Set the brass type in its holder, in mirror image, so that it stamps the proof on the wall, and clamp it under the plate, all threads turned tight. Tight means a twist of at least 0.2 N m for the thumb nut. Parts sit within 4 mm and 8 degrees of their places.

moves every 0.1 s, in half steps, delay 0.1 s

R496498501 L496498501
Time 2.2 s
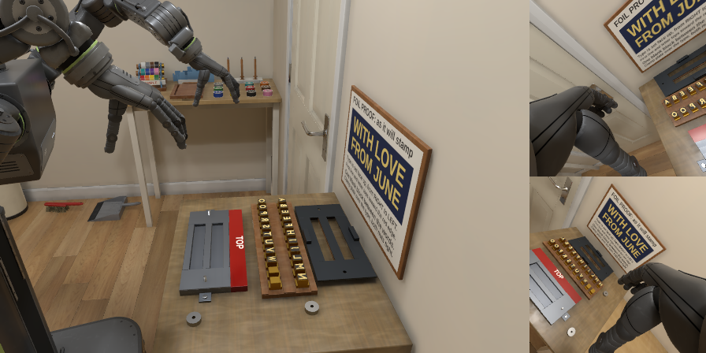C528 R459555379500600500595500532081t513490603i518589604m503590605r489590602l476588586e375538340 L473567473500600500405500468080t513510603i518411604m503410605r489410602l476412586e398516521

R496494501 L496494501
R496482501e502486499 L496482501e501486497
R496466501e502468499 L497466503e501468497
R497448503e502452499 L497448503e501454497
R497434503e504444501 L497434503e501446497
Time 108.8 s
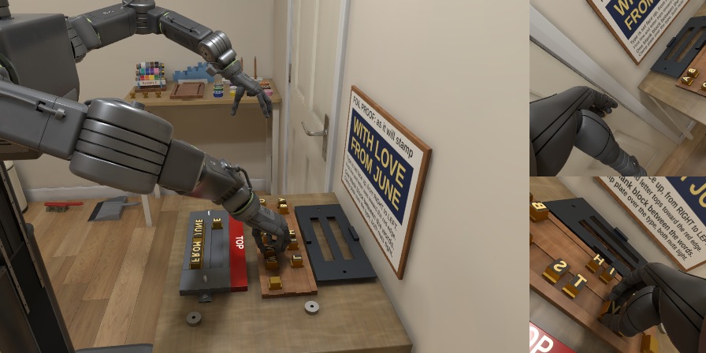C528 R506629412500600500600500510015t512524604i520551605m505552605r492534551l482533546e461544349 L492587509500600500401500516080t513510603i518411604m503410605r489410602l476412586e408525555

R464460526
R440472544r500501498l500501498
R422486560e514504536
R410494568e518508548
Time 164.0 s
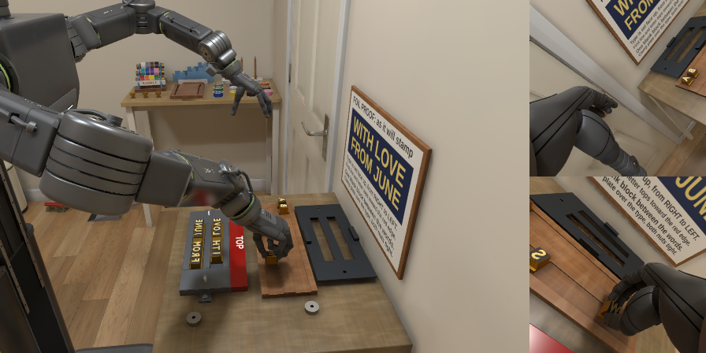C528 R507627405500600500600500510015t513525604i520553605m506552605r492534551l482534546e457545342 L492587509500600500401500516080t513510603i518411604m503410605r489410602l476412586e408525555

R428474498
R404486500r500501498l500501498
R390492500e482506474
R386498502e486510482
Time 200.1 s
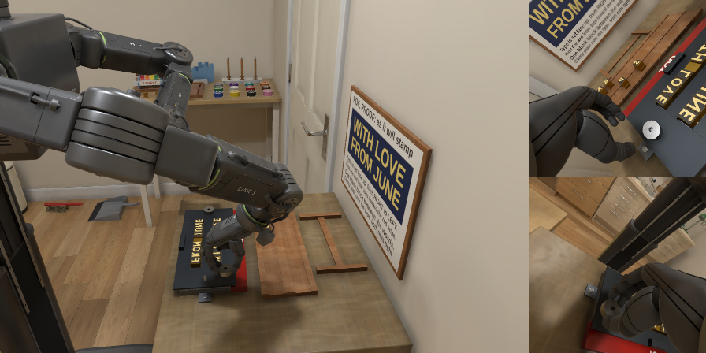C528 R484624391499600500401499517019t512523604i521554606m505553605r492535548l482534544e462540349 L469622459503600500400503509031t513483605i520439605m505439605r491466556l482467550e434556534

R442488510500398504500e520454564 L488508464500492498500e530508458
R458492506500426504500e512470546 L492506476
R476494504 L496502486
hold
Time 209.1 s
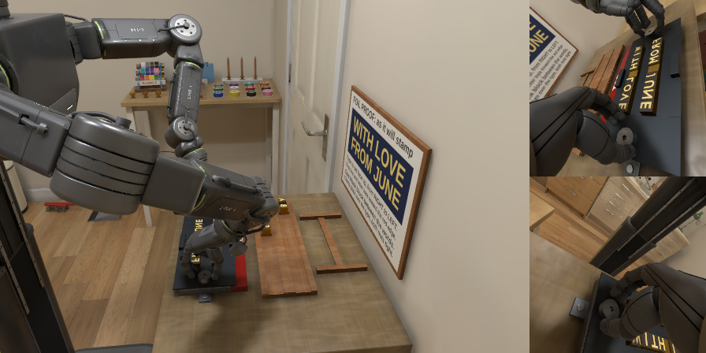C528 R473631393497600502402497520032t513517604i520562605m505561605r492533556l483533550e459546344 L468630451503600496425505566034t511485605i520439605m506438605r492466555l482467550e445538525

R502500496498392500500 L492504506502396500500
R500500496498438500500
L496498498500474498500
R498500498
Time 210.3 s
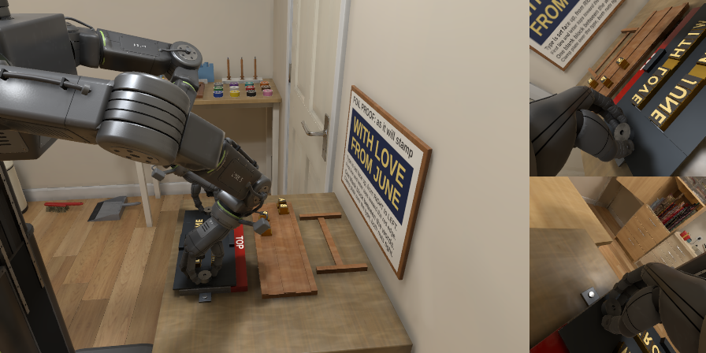C528 R473631393496600499411496456022t513523604i520557605m505557605r492534555l482533550e465540360 L467631452504600500401504510022t512480605i521446606m506445606r492466555l482467550e443555523

R496498498500526500500l500500498e498500492 L496498500500526500500t502476492i498509497m499510496l501500498
R496498498500542500500t503522492i498489497m500489496r500500497l500500498 L496498500500542500500t503474490i498511496m499511495r500500497
R496498498500576498500 L498498500500574500500i498512496m500512495l501499498
R496498500500610498500l501500498e476510432 L498498500500604500500t502475491r500500498e480450544
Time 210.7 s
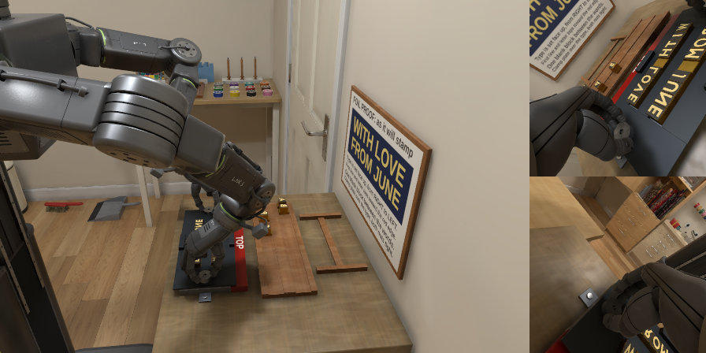C528 R473631393496600499404496471019t512524604i520555605m505556604r492533552l482533547e465540358 L467631452503600499404503526018t513477604i520446605m504446605r492466553l483467548e442553525

R496498500500634500500t503523491r500500498 L498498500500624500500t501476491r500500498l500500498e486438536
R496498500500646502500e442530386 L498498500498630500500r500500498l500500498
R496498500502650502500r500500498l500500498e424540372 L498498500496626500500
R496498498502652500500 L500496500496616498500r500500498l500500498
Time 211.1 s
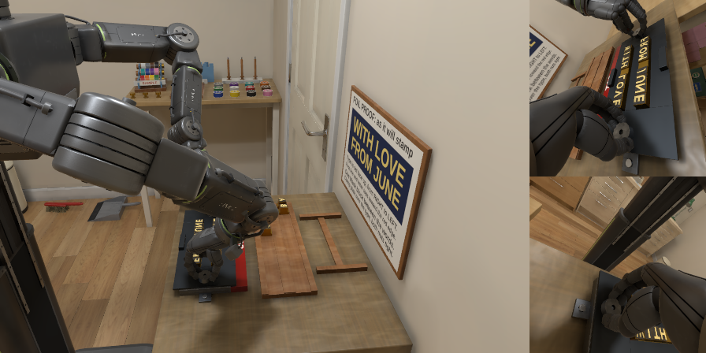C528 R473631393497600501409497540019t514523604i520555605m505555604r492533550l483533546e460541345 L467631452502600498440502580018t513477604i520447605m505446605r492466551l482467546e441544530

R496498498502650500500 L502494500498608498500e548424418
R496498498502646500500 L502496502500604500500i499508497r499499498l500499498
R498500500502636500500t502524491i499491497m499491497r499501499l500501499e428494426 L500498506504604502500t498473490i499507498m500508496
R498500500502626500500e440492444 L500498504504604502500e524506446
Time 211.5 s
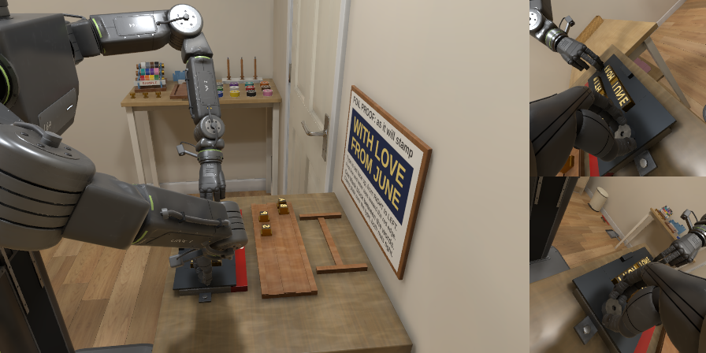C528 R473631393499600502467498594019t513524604i520555605m505555604r492533549l482533544e447544327 L467631452501600495496505600017t516479605i519449604m505448605r492466548l482466544e447531520

R498500500504608500500e458490462 L500498504504596500500e518524462
R496498502504590500500e470494474 L500498502502588500500t496474490m499510496r500499499l500499499e516538472
R494498506506576500500t503521492i497489497r500501499l500501499e462520474 L502498502502584500500e514546476
R494498508504576500500e472522482 L502498500502596500500e512560468
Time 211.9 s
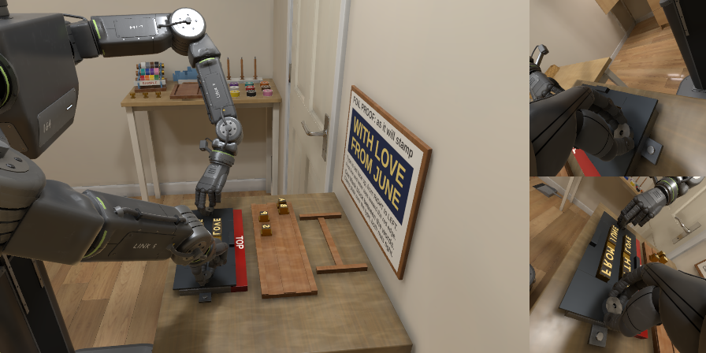C528 R473631392500600501525499597018t513526604i521556605m504556605r491534548l482534543e439542320 L467631453498600496547504588018t514477604i520447605m505446605r491465548l482465543e451533513

R494500506502586498500e436574470 L502500498502612498500e514568454
R496500504502600498500 L502500498502626498500
R500498502500614496500 L502498498502636498500
R502498500500626494500t509523492i499492498r500501500 L502498498500642500500t498476491i499510497m500512495r500499500
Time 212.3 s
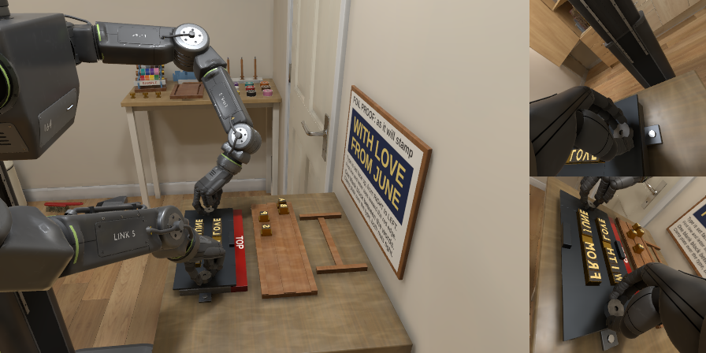C528 R472632393499600501565499576018t508525603i519554604m504556605r492535547l482535543e431550315 L467631453497600498589504545017t514476604i520447605m505446605r492465547l482465542e453542507

R502498500500632494500e506578532 L502498496500642500500e520494378
R502498500502606492500 L500498496502610500500
R502498502502566494500i498489496m501489496 L500498496502568500500
R500498502
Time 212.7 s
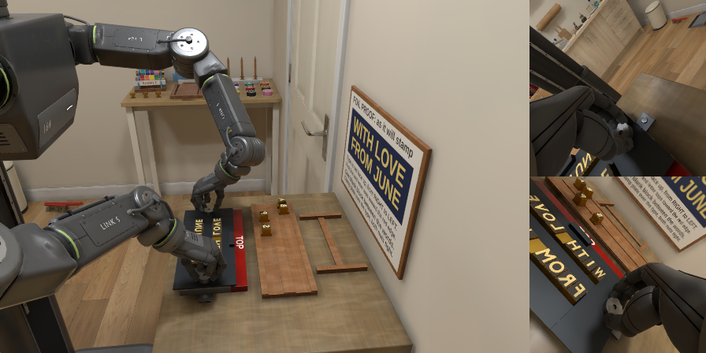C528 R473631393502600501598498522018t513525604i520556605m504555605r492536547l482535543e429562318 L467631453496600501597504477017t513476604i520448605m505445605r492464547l482465542e456542491

R500498502500512498500
hold
hold
R500498504500498498500t503519493i498491497m500492497 L498498498500498498500t498479492i498507497m500511495
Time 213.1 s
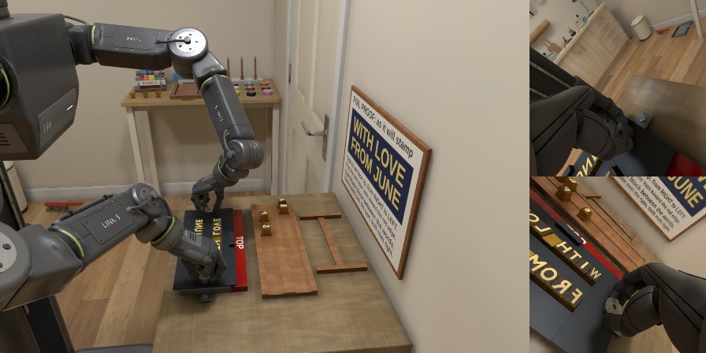C528 R473631393503600501599497513018t513525604i520555605m505555605r492536547l482535543e430565319 L467631453496600502595505468017t513476604i520448605m505445606r492464547l482465542e456542487

R500498504500494498500t501508498i499496499m500497499 L498498498500494498500t499491498i499503499m500505498
R500496502500486500500t500499500i500501500m500501500 L498496498498486498500t500501500i500499500m499500500e500492504
R500494502500474500500t500499500 L498494498498472498500m500499500
R498494502498440500500t500499500i500502500m500502500 L498494498498436498500t500502500i500499500m500499500
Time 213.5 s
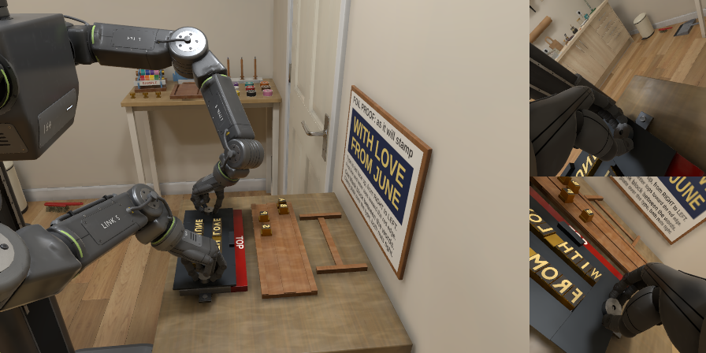C528 R473631393503600501598497517021t513522604i520556605m504556605r492536547l482535543e430564319 L467631453496600501596504472020t513478604i520446605m505444606r492464547l482465542e456541487

R496494502498406500500t500499500i500503500m500502500 L496494498500396498500t500502500i500498500m500499500e490510582
R496494500500386500500t500497500i500504500m500504500 L496494500500368500500t500504500i500496500m500497500e478524620
R498494500502382500500i500502500m500503500 L498496502500358500500t500504500i499494499m500495499r500501504l500501501
R500492502504392498500m500501500 L500496504498364502500i499495500m500497499r500501503l500502504
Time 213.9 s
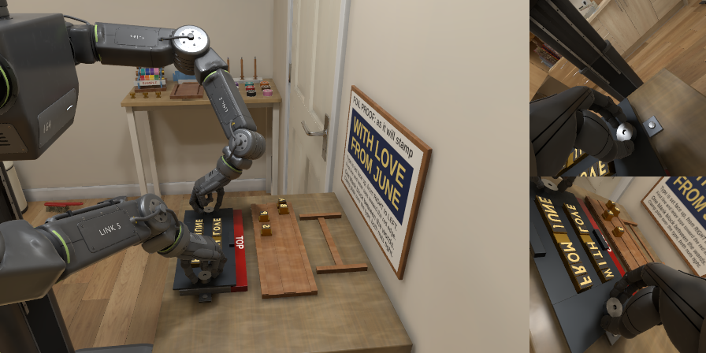C528 R472631393501600500579499562027t513520604i520560605m504559605r492536547l482535543e428558315 L467630452497600500597503526026t513481604i521442605m505441606r492464547l482465542e455542498

R502492502506404498500e550430516 L498498504498374502500i499498500r500502506l501503504
R504492500504414496500e554440524 L498498502498388500500r500501504l501501505
R508494498502422496500t500499500m501500500r500500503l500499503e546462524 L496498502498400500500r500501504
R506494498502422496500t499499500i500501500m501501500r500499503e532494522 L496498502498408500500
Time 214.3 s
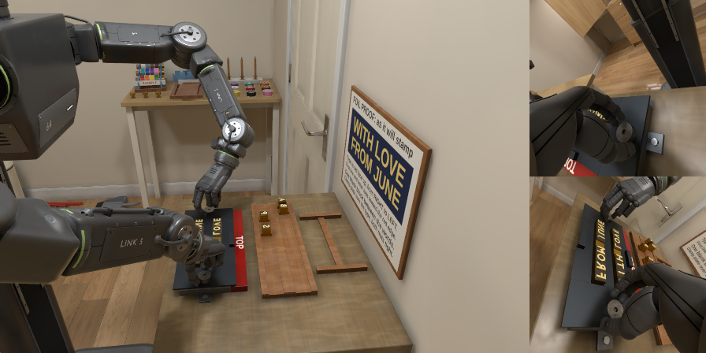C528 R472631393500600502541498591028t513519604i520560605m504560605r492536547l482535543e433547316 L467630453498600498564503577031t513483604i520439605m505439605r492466553l482467547e450541515

R502496502502410498500r500500504l501498505 L496498500498408500500r500500502l500500502
R498494504504394500500r500500503l500500503 L498498500498406500500
R498494506504394502500r500500503l500500503 L498498500498414500500
R498494506504408502500l500500501 L498498502498430498500
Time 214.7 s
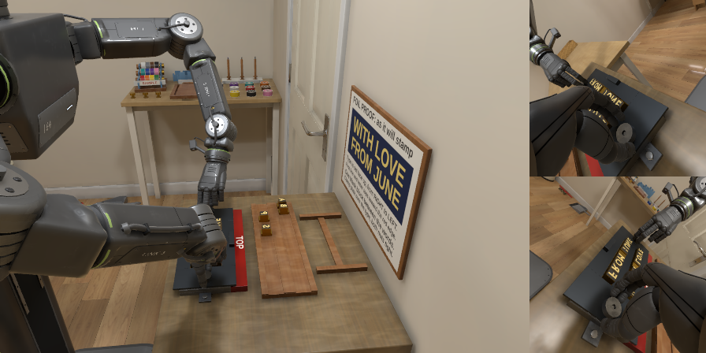C528 R473631392500600502487498599030t513518604i520561605m505561605r492535552l482534547e438548319 L467630452499600497511503599031t513483604i520439605m505439605r492466555l482467550e446537522

R498494504504426500500r500500502l500500501e542514542 L498498502500446498500
R498496502502436500500l500500501 L498498502500456498500
R498498502500442500500r500500501 L496498498498460500500
R498498502500434500500e542502546 L498498500498452500500e502494496
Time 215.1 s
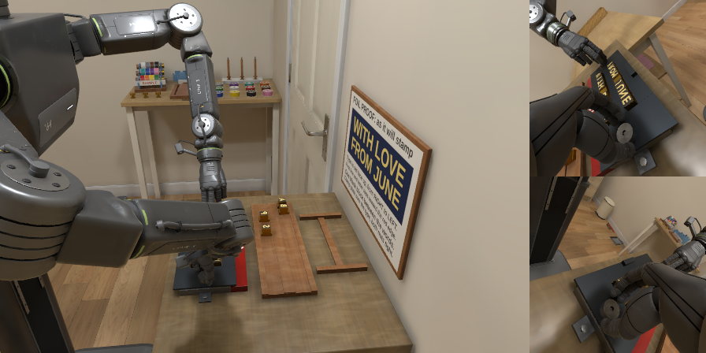C528 R473630393498600503447496584030t513518604i520561605m505561605r492535554l482534549e444551326 L467630452501600496480504598031t513483604i520439605m505439605r492466556l482467550e447530521

R498498502500408500500r500499501e558498568 L498498500500430500500e498508506
R498500502500378500500e578476598 L498500502502404500500e492536524
R500500504498358500500e588454624 L496504504502380500500t500499500e476580540
R500500502498350498500l501499501e582444636 L494506506502366502500e470628542
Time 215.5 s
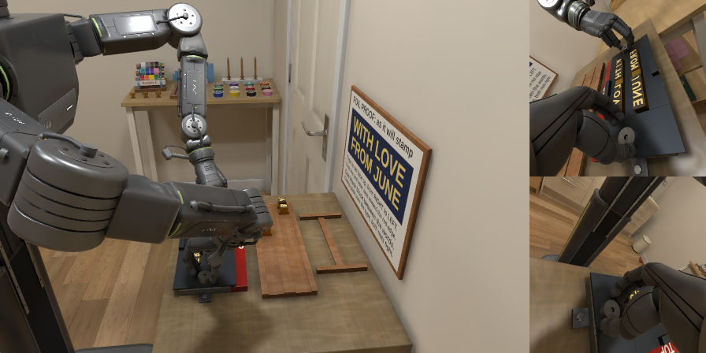C528 R473630393497600503416496555030t513518604i520561605m505561605r492534555l482534549e452550335 L468630451502600495449505586032t512484604i520439605m505439605r492466556l482467550e446530522

R502500500498346498500e570442638 L494508510502356504500
R500500498498358500500e550450620 L494508510502364502500t502497500
R500500496496400500500 L494504506502404500500e498586474
R500500494
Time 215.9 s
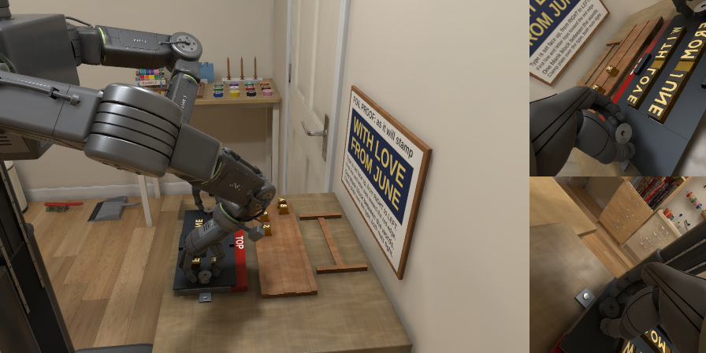C528 R473631393497600500405497468030t513518604i520561605m505561605r492534555l482533550e464542355 L468631453503600499402503521031t512483605i520439605m505439605r492466556l482467550e444549525

R500500496498478500500 L496500498500478498500
hold
hold
hold
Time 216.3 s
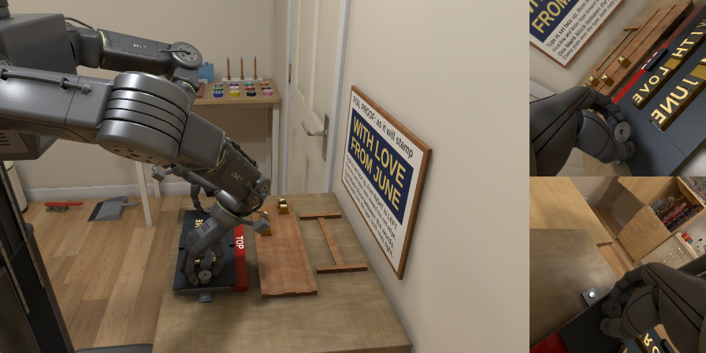C528 R473631393497600498411496454030t513518604i520561605m505561605r492534555l482533550e465539360 L467631453504600500400504506030t513482605i520439605m505439605r492466556l482467550e443555523

R498500500500502500500t500504500i500497500m500497500 Lt500496500i500504500m500504500
Rt500509500i500492500m500491500 L498498498500502500500t500491500i500509500m500509500
R496500500500506500500t500503500i499500500m500499500 L498498498500504500500t500497500i500501500m500501500
R496500500500508500500t501510498i499496500m500496499r500500499l500500499 L498498500500508500500t501490498i500504499m500503499r500500498l500500499
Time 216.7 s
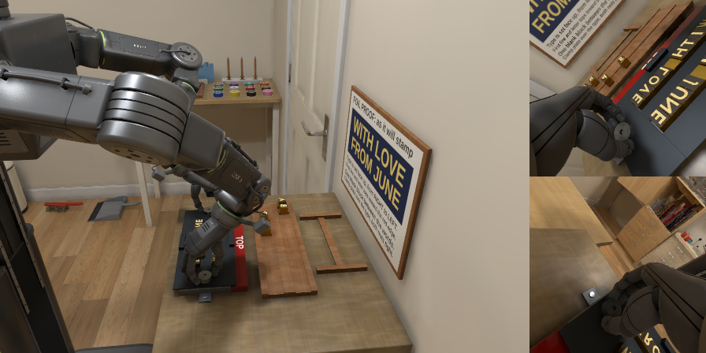C528 R473631393497600498411496454024t513521604i520558605m505558605r492534555l482533550e466540360 L467631453504600499400504506024t513479605i520443605m505442605r492466556l482467550e443555523

R496500500500512500500t502519494i498494498m500493497r500500497l500500498 L498500500500512500500t502481493i499507497m500506496l500500498
R498498500500516500500t502524491i499489497m499490496 L500500500500516500500t502476491i499511497m499510496r500500497l501500498
R496498500500526500500i499491497l501500498e498502492 L500498500500526500500l501500498
R496498500500542500500t502524491i499489497m499489496r500500498l501500498 L500498500500542500500t502476491i499511497m500510497r500500498l501500498
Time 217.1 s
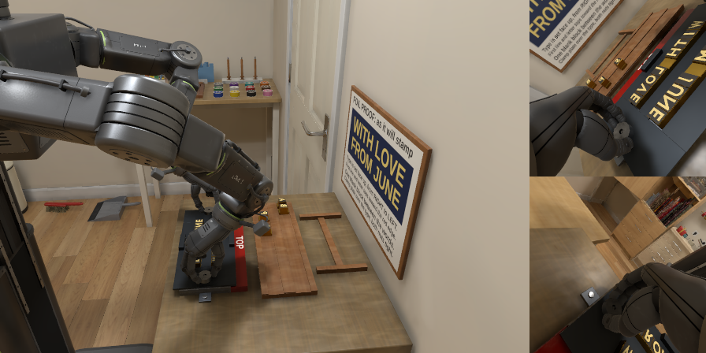C528 R473631393497600499408496461019t513524604i520555605m505556605r492534553l482533548e465540359 L467631452503600499401503513019t513476604i520445605m505444604r492466553l482467548e443555524

R496498498500576500500r500500498 L500498500500574500500r500500498
R496498500500610500500r500500498l500500498e476508432 L500498502500606500500i498509497r500500498l500500498e480450542
R494500500500634500500r500500498l500500498 L500498502500626500500r500500498l500500498
R496500500500646500500e442528386 L500498500498632498500
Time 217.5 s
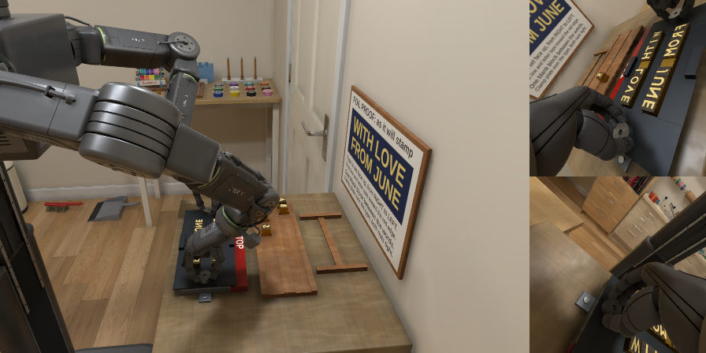C528 R473631393497600500400497493018t513524604i520554605m505555605r492534551l483533546e463541353 L467631452502600499411503545018t514476604i520447604m505445604r492466551l483467546e441549528

R496500500502650500500i498491497r500500498l500501498 L500496500496626498500t500476491r500500498l500499498
R496498500502652500500e414534376 L502496500496618498500
R496498500502650500500 L502494500498610498500e546424420
R498498500502646500500m500491496r500501499l500501499 L502496502500606500500t499476491i500507498r500499499l500499499
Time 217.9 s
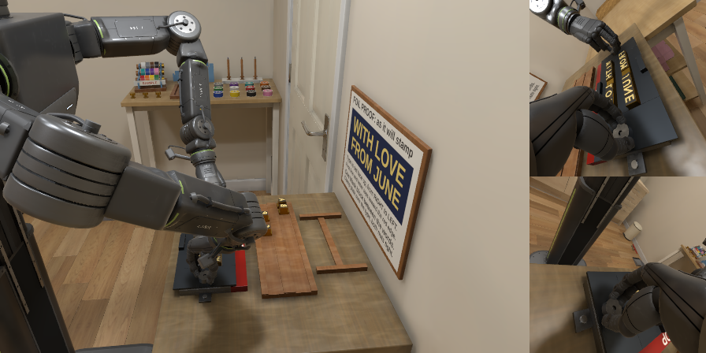C528 R473631393498600501425498567018t513523604i519554605m505554604r492534549l482534544e453544335 L467632452501600497460504592017t515477604i519448604m505446604r492466549l482466544e444536526

R498500500504638500500 L502496504502606502500t497475490i500506498m500506497e532482434
R498500500504628500500e444488446 L502498504504604502500e524506450
R498500500504608500500e460486462 L502498504504596500500e518524466
R498498502504588500500t501524491i499490497r499501499e470494474 L502498502502588500500t495475490r499499499e514536472
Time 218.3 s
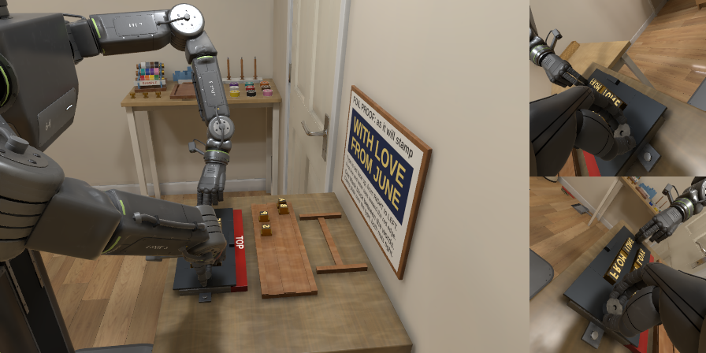C528 R473632393500600501501499600018t513524604i519555605m505555604r492535548l482535543e442543322 L467631452499600495523505597017t516477604i520448604m506446604r492465548l482465543e450530515

R496498504506574500500e464518474 L502498500502584500500e512542474
R494500506506576500500e472522482 L502498498502596500500e512556470
R496500504504586498500e434576470 L502498498502614500500e514566454
R498500502502602498500 L502498498502630500500
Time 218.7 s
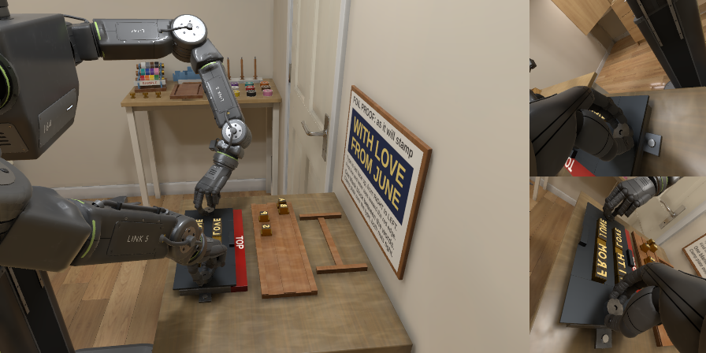C528 R472632393500600502543499590018t510524604i520554604m505556604r491535547l482535543e436544318 L467631453497600497567504574017t514476604i520447604m506445604r491465547l482465543e452537511

R502498498500616496500t506524491i499494498m500489496r500501500 L502498498502640500500t497477491m499510496r500499499
R506498496500630494500 L500498496500644500500
R506496496500636494500t509523491m500487495e504578530 L500498496500644500500e520494380
R504496498502608494500 L500496496502612500500
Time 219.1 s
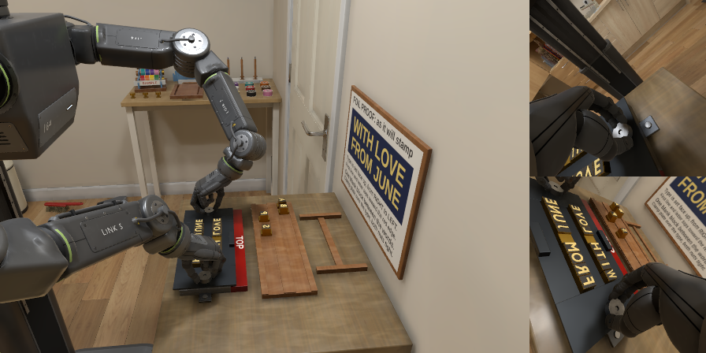C528 R472632393501600500587499550017t511525604i520553604m505557604r491536547l482535543e428557315 L467631453497600499600503508017t514475604i520447604m506444604r491464547l482465543e455544499

R502496498502568494500i499492497 L498496496502568500500
Rt502523491m500488496
Rt500520493i499492498m500490497
Rt500523491i498491497m499489496
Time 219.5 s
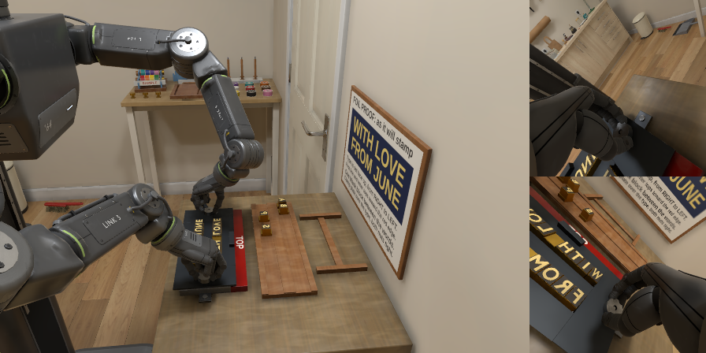C528 R473632393503600501599497514017t515525604i520554604m506555604r491536547l482535543e430565319 L468631453497600501595504470017t513475604i520447604m506444604r491464547l482465543e456542488

hold
Rt500520493i498493498m500490496 Lt498481493i499507498m499509497
R500498498500498500500t500508498i500497499m501496499 L496496498500500500500t499492498i499503499m500504499
R500496498500496500500t500499500i501500500m501500500 L496494498500498500500t500501500i500499500m501500500
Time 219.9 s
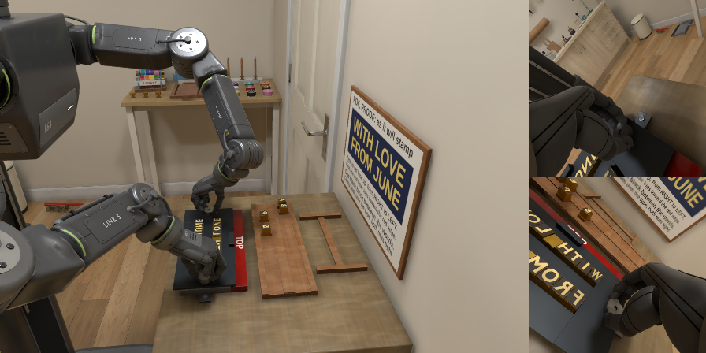C528 R473632393503600501599497513018t514524604i520554604m505555605r491536547l482535543e430565319 L468631453497600501595504469017t513475604i520447605m505444605r491464547l482465543e456542487

R500496498500488500500t500499500i501501500m500501500 L496494498500490500500t500501500m500499500
R498494500500478500500t500499500i500502500m500502500 L498494498500478500500t499501500i500498500m500498500e500498508
R498494500500446500500t500499500i500503500m500503500 L498494500500444500500t499501500i500498500m500498500
R496492500500410500500t499496499i500505500m500505500 L498494500500404500500t499503500i500496500m500496500
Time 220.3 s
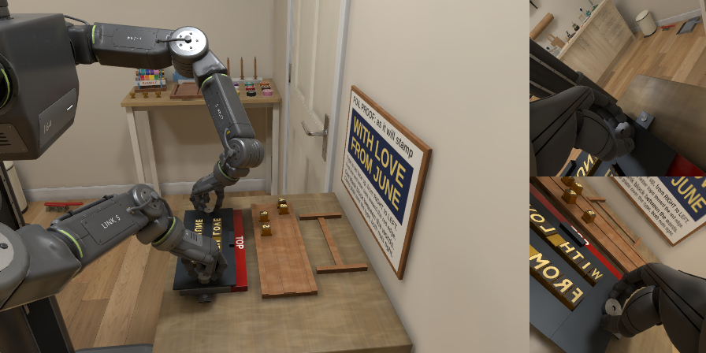C528 R473631393503600501598497521022t515521605i521556605m505557605r491536547l482535543e429564319 L467631452496600501597504476022t514478604i521444605m506442605r491464547l482465543e456541488

R496494500500388500500t498495499i500505500m500503500r500500503l500499503 L496494502500372500500e480518614
R496494502502382500500t498496500i499503501m500502500r500498505 L498496504500356500500t500503500m500499500r500500501
R500492502504390498500t499499500r500499503l501498503e530430500 L498496506498360500500t500503500l500502502
R502492502504404498500r500499504l500499504 L498496504498372500500t500502500r500503503l501502502e460500614
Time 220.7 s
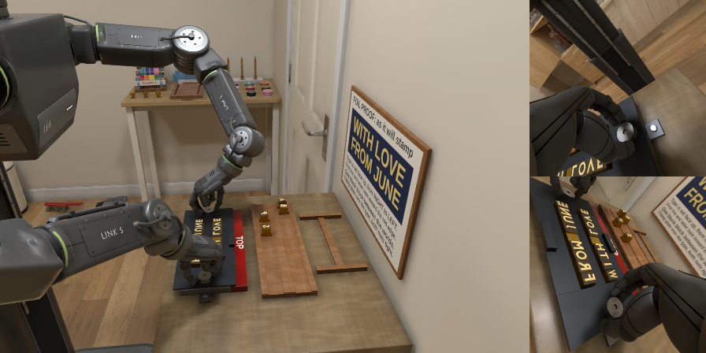C528 R472631393500600501570499572032t513517604i520561605m506561605r491535551l482534546e428556314 L467630452497600500591503541028t513481604i521440605m506439605r491464547l482465543e454542502

R506492500504414496500r500499504e556436524 L498496502498384500500i499499500r500501504l500501504
R506494496502420496500e544460522 L496498500498396500500m500499500r500501503l500500503
R506494498502422498500r500500502l501500501 L498498500498406500500r500500505l500500502
R504494500502414500500r500500501l501500501 L496498500498410500500l500500501
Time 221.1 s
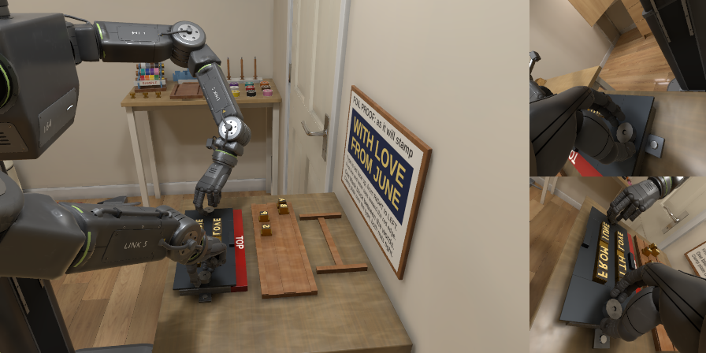C528 R473631392501600502528498596031t513517604i520561606m506561605r492534555l482533549e435546317 L467630452498600498549503587030t513482604i520440605m506439605r491466551l482467547e449541518

R500494504504398500500t499500501 L496498500498406500500l500500501
R498494506504392500500 L498498502498410500500r500500502l500500501
R496494506506402500500 L498498502498424500500l501500501
R498496506504418500500 L498498502498440500500l501500501
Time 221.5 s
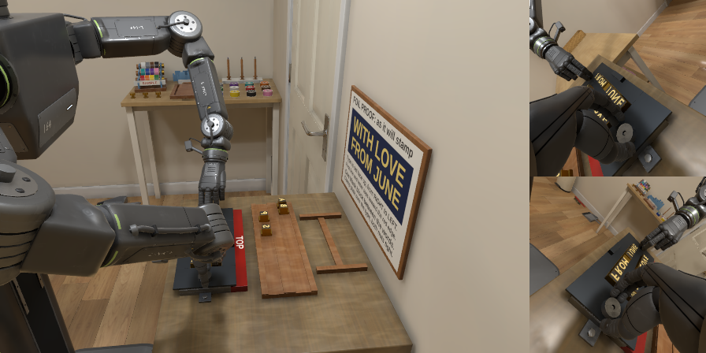C528 R473630392499600502475498597031t513517605i520561606m506561605r492534555l482533550e439549321 L467630452499600497501503600031t513482604i520439605m506439605r492466555l481467548e446535523

R498496504502430500500e542506542 L498498500498450498500l501500501
R498498502500434500500 L498498498498454498500l500500502e506478486
R498498500500418500500e552498558 L498498500500440498500e502490494
R498500502498392500500e568492582 L498500502500416500500e498512508
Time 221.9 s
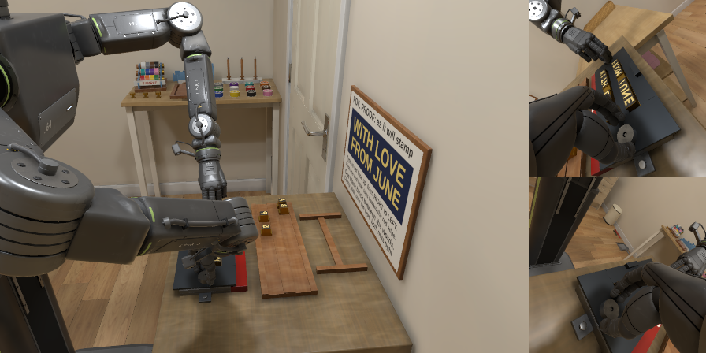C528 R473630393498600503439496579031t512517605i520561606m506561605r492534555l482533550e446551327 L467630452501600495472505596031t513483604i520439605m506439605r492466556l482467550e447530521

R498498504498368500500e582468608 L498502504502390500500e488552530
R500500504498354500500e588450630 L496504504502372502500t500499500e472604544
R500500502498348500500e580440640 L494506508502360502500e466646538
R502502498498346500500e564446636 L492508510504352504500
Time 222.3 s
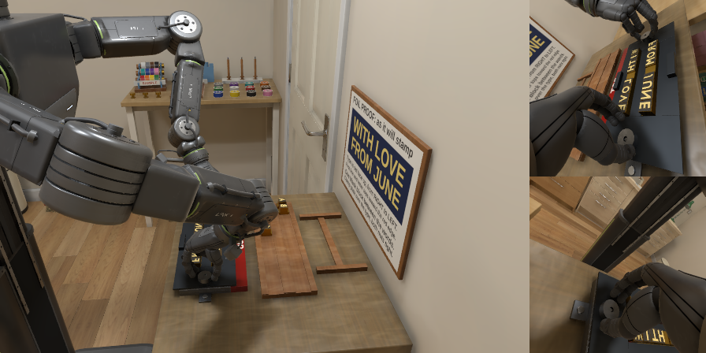C528 R473631393497600502405497530031t512517605i520561606m506561605r492534555l482533550e457547342 L468630451503600495429506571033t511485604i520439605m506439605r492466556l482467550e445535524

R502502496498374500500e542454608 L492508510502378502500t502497500
R502500494498420500500 L494504504502422500500
hold
hold
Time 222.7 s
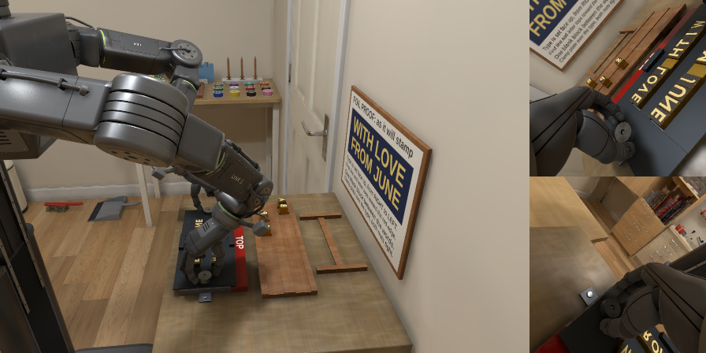C528 R473631393497600499409497458031t512517605i520561606m506561605r492534555l482533550e465540359 L467631453503600500400503508030t513482604i520439605m506439605r492466556l482467550e443554523

hold
hold
Rt500502500i500498500 Li500499500
Rt500506500i500494500m500494501 Lt500495500i500505500m500506500
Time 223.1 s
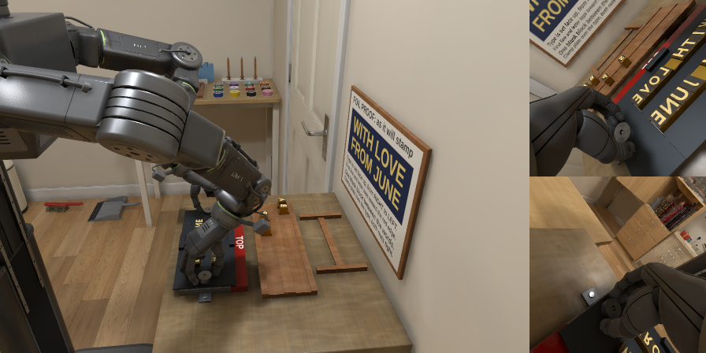C528 R473631393497600499411496455031t512517605i520561606m506561605r492534555l482533550e466539360 L467631452503600500400503505030t513482604i520439605m506439605r492466556l482467550e444555522

R496500500500502500500t500507500i500494500m500490501 Lt500490500i500510500m500511500
R496500500500504500500t500506500i500494500m500495500 L498500500500504500500t500495499i500502500m499502499l500500499
R498500500500508500500t500502499i500498499 L498500500500508500500t501487496i499503499m499504498r500500498l500500498
R498500500500512500500t501512496i499494498m499496497r500500499l500500499 L498500500500512500500t502478492i499507497m499507496l501500498
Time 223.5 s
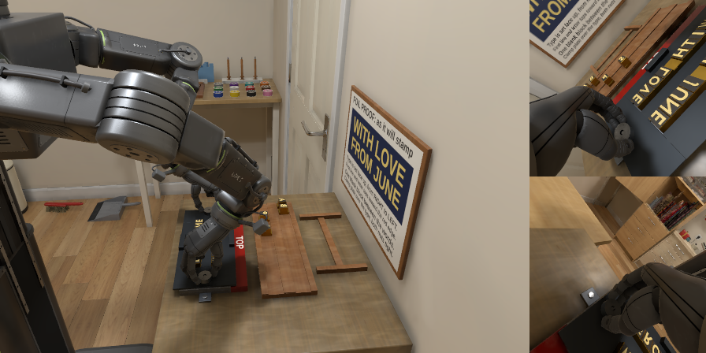C528 R473631393497600499410496456021t512521605i520555606m506555606r492534555l482533550e465539360 L467631452503600500400503506022t513478605i520444605m505443605r492466556l482467550e444555522

R498500500500516500500t502521493i499490497m499491496r500500497l500500498 L500498500500516500500t502477492i499509497m500509496r500500497l501500498
R498500500500526500500t502520494 L500498500500526500500t502477492i499511497m500511496l501499498
R498500500500542500500l501500498 L500498500500542500500r500500498
R498500498500576500500t503518494r500500498l501501498e484508454 L500498500500574500500i499509498r500500498l500500498
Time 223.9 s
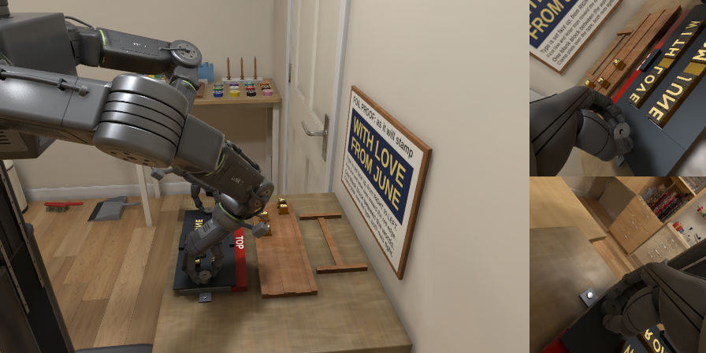C528 R473631393496600499407496464019t512523604i520554605m505554605r492534553l482533548e465540359 L467631452503600500401503514019t513476604i520445604m505444604r492466553l482467548e443554524

R496500498500610500500r500500498 L500498502500606500500r500500498l500500498e480448546
R496500498500634500500t504519494i498491497r500500498l500500498 L500498502500626500500t500476491m500509497r500500498e484438540
R496500498500644500500t504522492i498490496m500492497r500500498l500500498e440530382 L500498500498632498500
R498500498500648500500t505525491i498489496m500491497r500500498 L500498500496628498500t499477491r500500498l500499498
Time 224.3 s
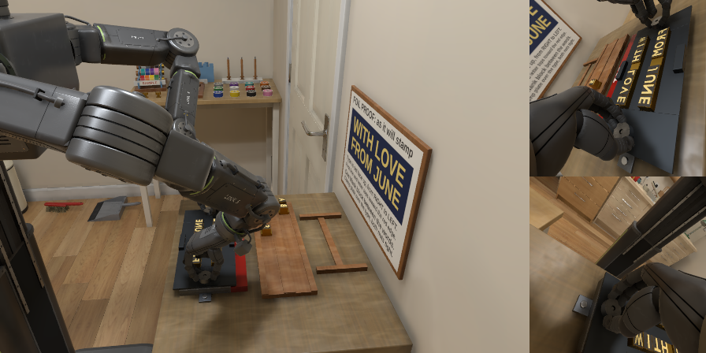C528 R473631393497600501403497523018t512523604i520554605m505553605r492534551l482533546e462541350 L467632452502600499425502566018t515476604i520446605m505445604r492466550l482466545e441547530

R498498498502646500500t504526490i498489496r500500498l500501498e416530378 L500496500496618498500
R498498498502630502500r500501498 L502494500496600500500
R496498498502612502500 L502494500498582500500t499476491r500499499l500499499e534448436
R496498498502598500500 L502496502500570500500
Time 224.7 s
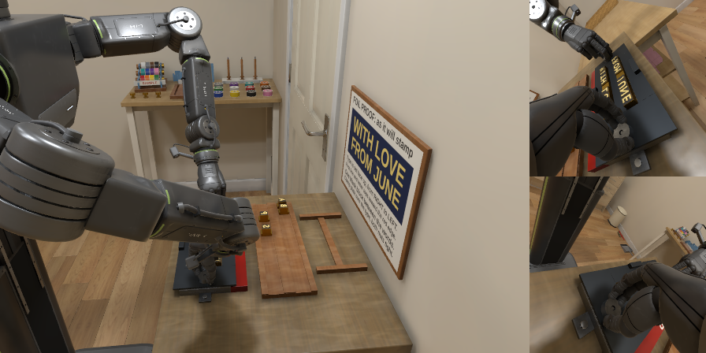C528 R473631393498600502440498580018t511523604i520554605m505553605r492534549l482534544e450545331 L467631452501600496472504596018t515477604i520447604m505446604r492466549l482465544e446533523

R496500500502598500500 L500498502502574500500e520492458
R496500500500604498500t506525490i498488496r500501499l500501499e452490456 L500498502504586500500e518510462
R496500500502600498500e460488464 L500498500502592500500t497476491r500499499e516526468
R496498500502588498500e470492474 L500498500502590500500e514540476
